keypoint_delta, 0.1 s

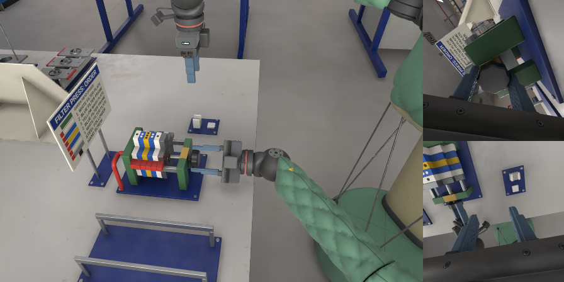R -60 416 709, 0 100 0, 13 0 99, 51. L -59 598 568, -99 0 14, -9 72 -69, 48. Camera 674, -2 68 73, 100 3 0

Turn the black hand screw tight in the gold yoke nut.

R500500501 L499501500498464493501535511
